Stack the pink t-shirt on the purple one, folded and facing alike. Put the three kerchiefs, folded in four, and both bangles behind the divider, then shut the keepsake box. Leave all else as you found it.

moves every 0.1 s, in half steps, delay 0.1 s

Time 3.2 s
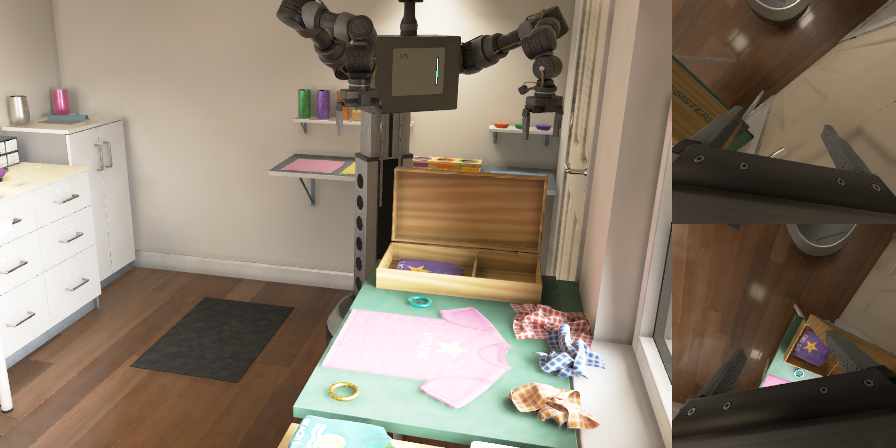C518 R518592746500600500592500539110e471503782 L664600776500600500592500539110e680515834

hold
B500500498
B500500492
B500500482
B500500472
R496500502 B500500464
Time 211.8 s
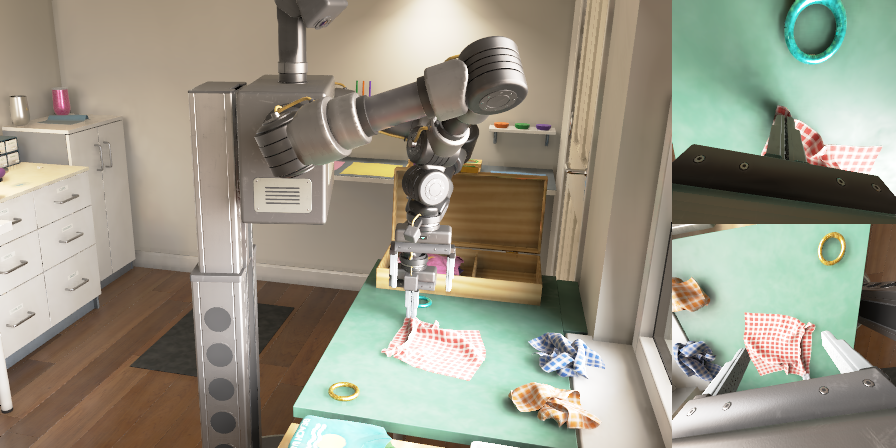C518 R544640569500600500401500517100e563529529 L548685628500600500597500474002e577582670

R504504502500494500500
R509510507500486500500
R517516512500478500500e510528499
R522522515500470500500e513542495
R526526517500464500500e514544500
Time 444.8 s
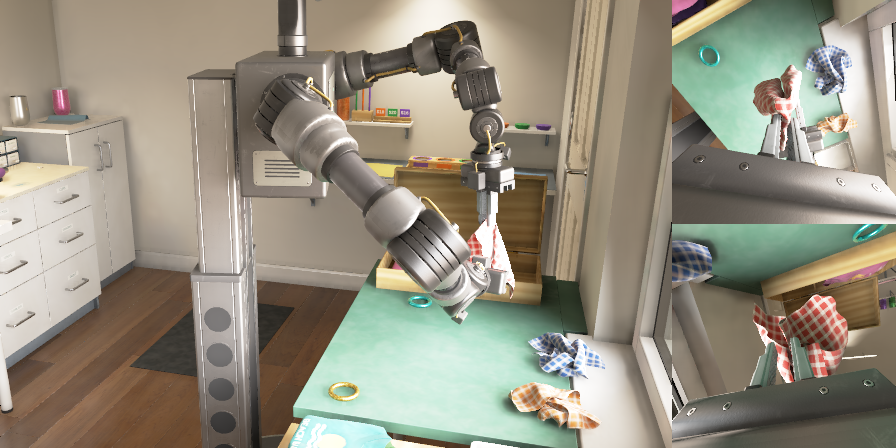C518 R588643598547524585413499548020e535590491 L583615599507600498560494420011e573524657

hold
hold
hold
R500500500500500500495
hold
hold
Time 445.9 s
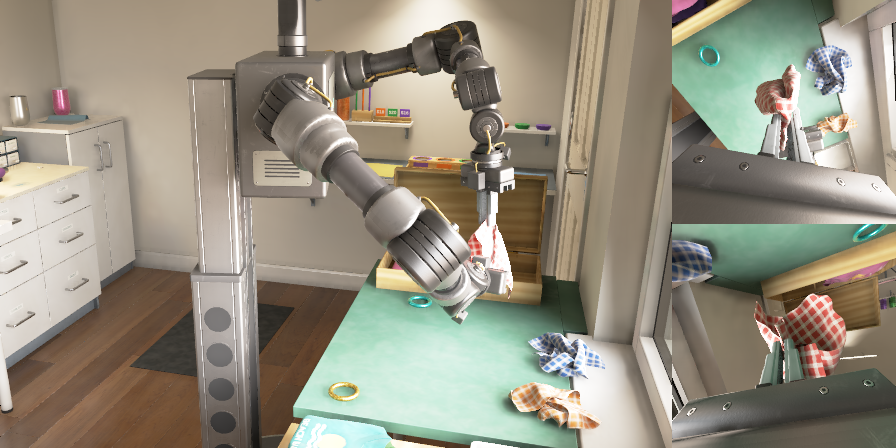C518 R588643598547524585413499548005e535591491 L583615599507600498560494420011e573524657

hold
hold
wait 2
R500500500500500500505
hold
hold
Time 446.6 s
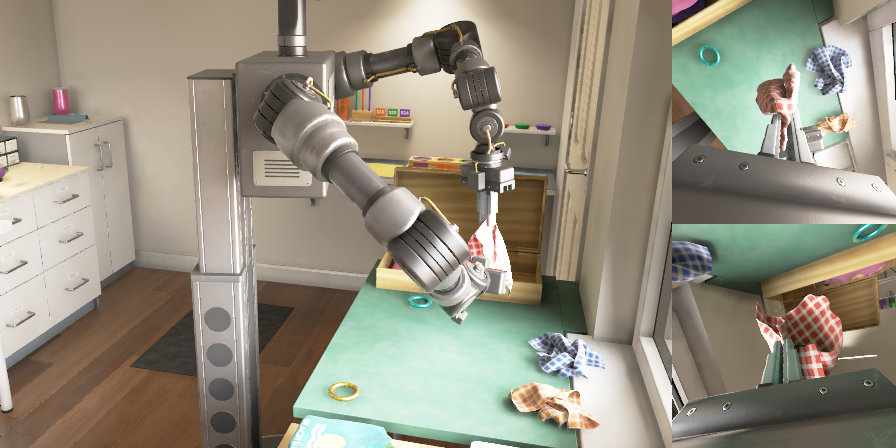C518 R588643598547524585412499548002e535591491 L583615599507600498560494420011e573524657

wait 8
R500498500500500500510
R498498498
hold
R496500498
hold
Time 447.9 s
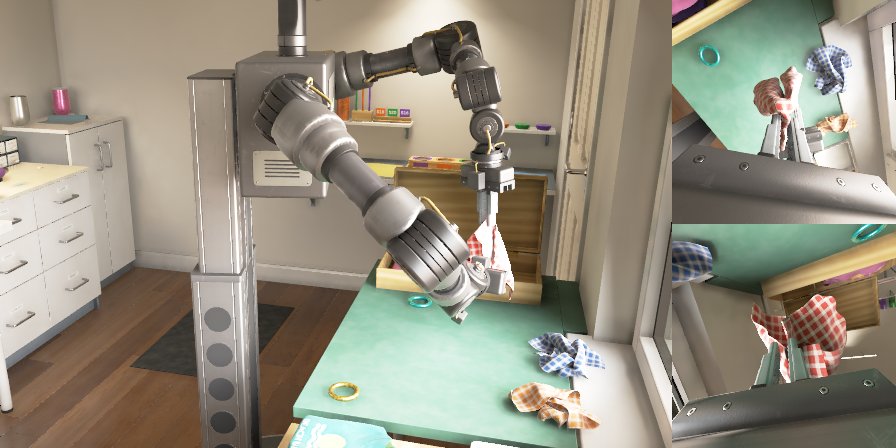C518 R587643597547524585412499548012e535590490 L583615599507600498560494420011e573524657

hold
R498498502
R500500504
R500500504
R499500506
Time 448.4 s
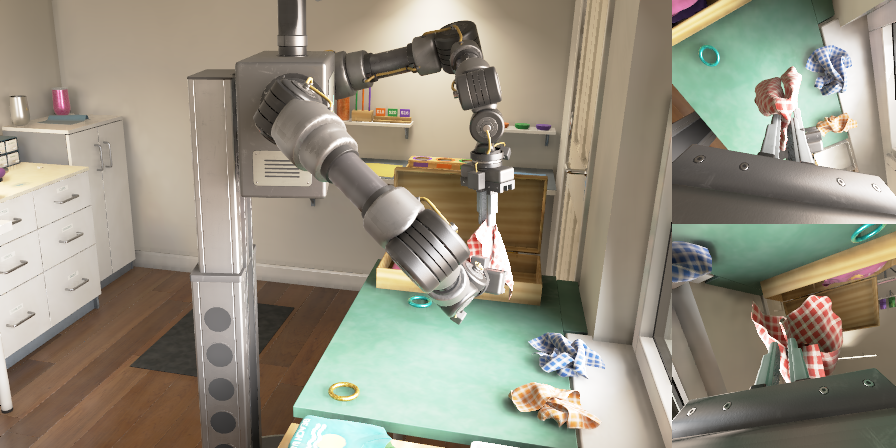C518 R587643597547524585412499548012e535591490 L583615599507600498560494420011e573524657

R500500504
hold
hold
hold
hold
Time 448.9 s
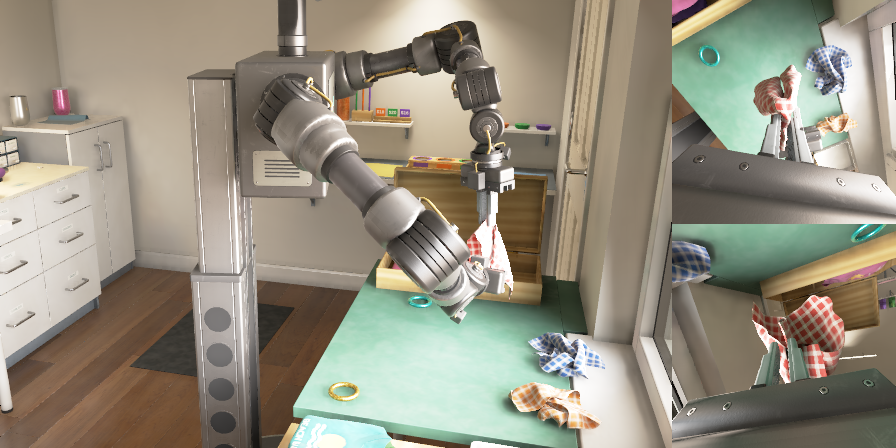C518 R587643598547524585412499548012e535591491 L583615599507600498560494420011e573524657

hold
hold
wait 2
R500500500500500500497
hold
R500500500500500500497
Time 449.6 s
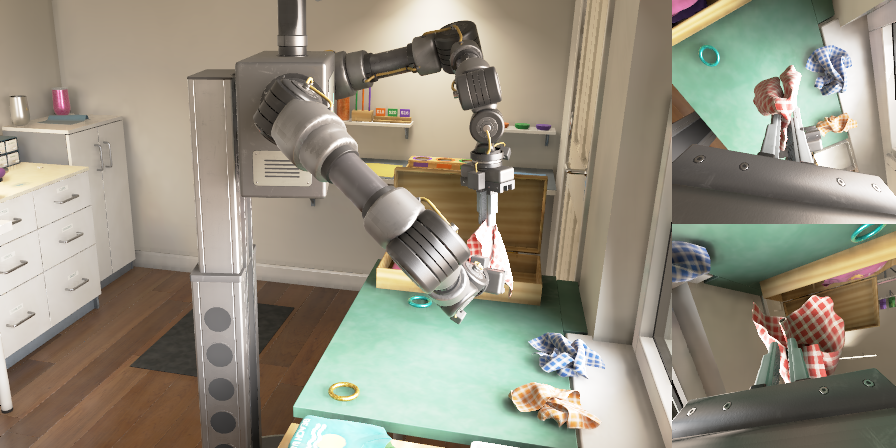C518 R587643598547524585412499548011e535591491 L583615599507600498560494420011e573524657

R500500500500500500497
hold
R500500500500500500497
hold
hold
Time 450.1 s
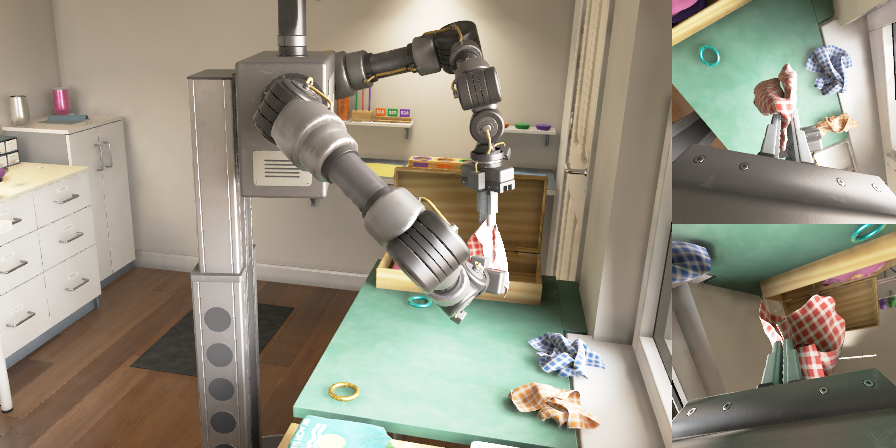C518 R587643598547524585412499548002e535591491 L583615599507600498560494420011e573524657

R498500500500500500505
hold
hold
hold
hold
hold
